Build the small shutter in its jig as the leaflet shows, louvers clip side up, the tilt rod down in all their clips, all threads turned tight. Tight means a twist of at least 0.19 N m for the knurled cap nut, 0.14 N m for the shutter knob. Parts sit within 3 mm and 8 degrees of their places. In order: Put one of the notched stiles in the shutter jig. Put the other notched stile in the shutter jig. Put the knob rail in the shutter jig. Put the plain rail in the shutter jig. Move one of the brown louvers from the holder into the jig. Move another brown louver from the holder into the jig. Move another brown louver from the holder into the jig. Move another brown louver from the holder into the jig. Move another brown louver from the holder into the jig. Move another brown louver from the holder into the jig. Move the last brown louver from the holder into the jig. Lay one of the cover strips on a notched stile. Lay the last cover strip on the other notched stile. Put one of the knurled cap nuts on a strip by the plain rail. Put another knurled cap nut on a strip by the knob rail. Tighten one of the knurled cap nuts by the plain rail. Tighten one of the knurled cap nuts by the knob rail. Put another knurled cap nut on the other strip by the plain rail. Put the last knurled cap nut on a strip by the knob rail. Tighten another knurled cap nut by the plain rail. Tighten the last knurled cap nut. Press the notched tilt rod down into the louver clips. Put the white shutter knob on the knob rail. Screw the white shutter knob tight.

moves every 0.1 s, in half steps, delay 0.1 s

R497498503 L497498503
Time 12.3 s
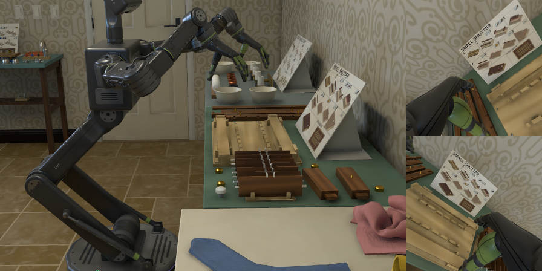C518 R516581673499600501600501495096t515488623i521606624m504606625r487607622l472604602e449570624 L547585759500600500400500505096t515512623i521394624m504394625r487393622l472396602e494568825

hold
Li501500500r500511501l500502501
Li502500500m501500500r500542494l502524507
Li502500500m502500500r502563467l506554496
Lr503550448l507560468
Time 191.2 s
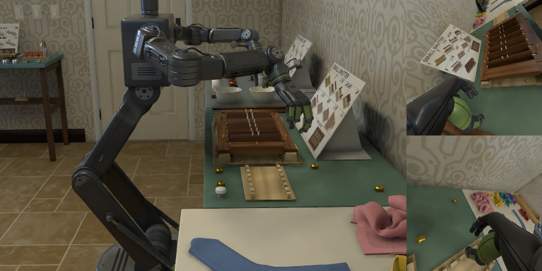C518 R564608610500600500556500417031t515524624i524570625m506570625r490540567l479539559e482559596 L560610790500600501443500582045t515483624i523424625m506423625r490460566l479461560e486564850

R481504479500514500500 L500498536500440500500
R491502492 L499498534499440498500
L499498534499438498500
L499498534500438500500
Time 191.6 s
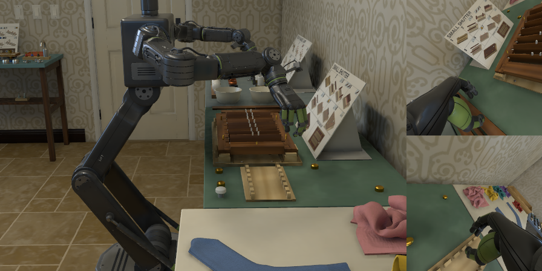C518 R561609606500600500548500413031t515524624i524570625m506570625r490540567l479539559e479558594 L561610799501600500410500543045t515483624i523424625m506423625r490460566l479461560e477560854

L499498534500440500500
L500498536500440500500
L499498534500440500500
L498498532502440499500
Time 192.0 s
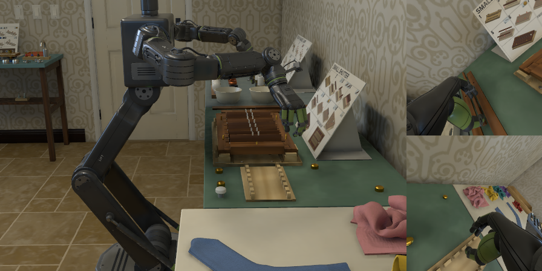C518 R561609606500600500549500413031t515524624i524570625m506570625r490540567l479539559e479558594 L561610807501600500400501498045t515483624i523424625m506423625r490460566l479461560e476560854

L499500534502438499500
L499498534500438500500e522506492
L501498533500440500500
L501498533500440500500
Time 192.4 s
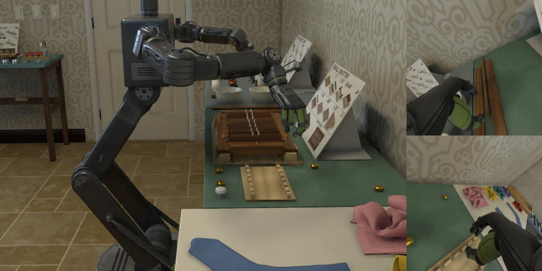C518 R561609606500600500549500413031t515524624i524570625m506570625r490540567l479539559e479558594 L561610813501600500409501459045t515483624i523424625m506423625r490460566l479461560e478561853

L499498534500440500500
L499498534502440499500
R497498500 L499498534502440499500
L501498533500438500500
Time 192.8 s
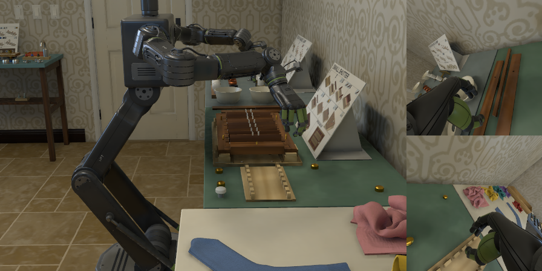C518 R561608606500600500549500413031t515524624i524570625m506570625r490540567l479539559e479558594 L561610822502600501441502419045t515483624i523424625m506423625r490460566l479461560e486565850

L501500533501440502500
L499512534501440502500
L501530533500442500500e529516479
L500562526500454500500e522524480
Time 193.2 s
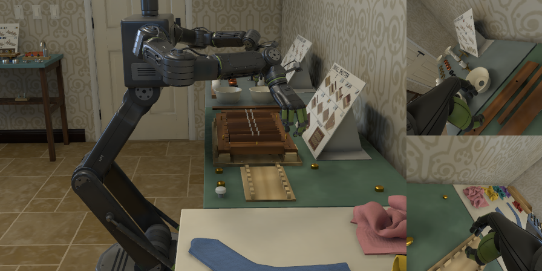C518 R561609606500600500549500413031t515524624i524570625m506570625r490540567l479539559e479558594 L562612828501600501478501402045t515483624i523424625m506423625r490460566l479461560e491568846

L499586518503468500500e513534482
L498590510503484500500e507534484
L497580503
L497554500
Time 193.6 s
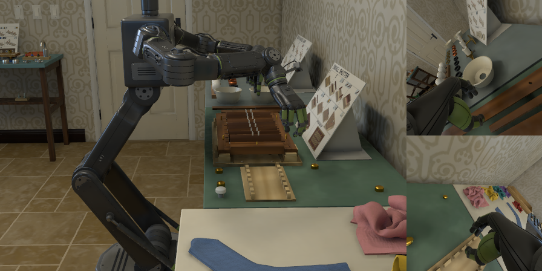C518 R561608606500600500549500413031t515524624i524570625m506570625r490540567l479539559e478558594 L562632832500600502499502400045t515483624i523424625m506423625r490460566l479461560e495575842

L497532500499500498500
L498514501
hold
hold
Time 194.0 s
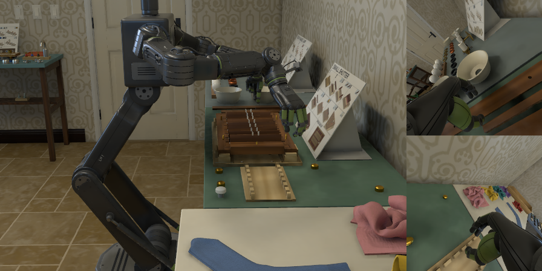C518 R561609606500600500549500413031t515524624i524570625m506570625r490540567l479539559e478558594 L562637831501600502499502400045t515483624i523424625m506423625r490460566l479461560e494577841

hold
hold
L497498500
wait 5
L498502504t500501500i500499500m500499500
L499506508
L498512507501500502500
L498516501
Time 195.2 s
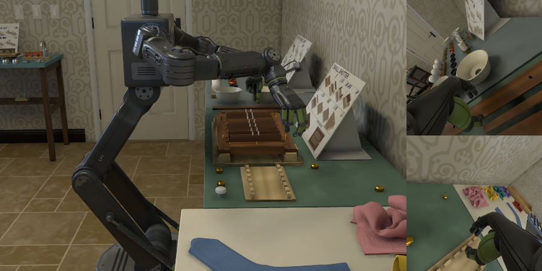C518 R561609606500600500549500413031t515524624i524570625m506570625r490540567l479539559e479558594 L562638833501600502499502400047t515484624i523423625m506422625r490460566l479461560e494578841

L499520498
L498520501
L498514501
L498508501
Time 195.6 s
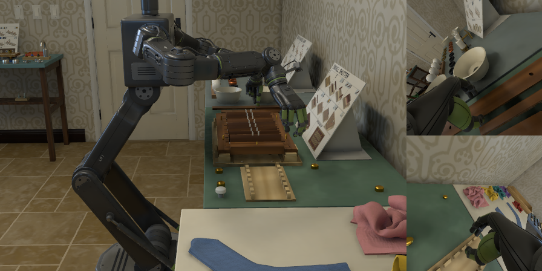C518 R561609606500600500549500413031t515524624i524570625m506570625r490540567l479539559e479558594 L562642833500600502499502400047t515484624i523423625m506422625r490460566l479461560e494579840

L498502504
L499500508
L497500512
L497498512
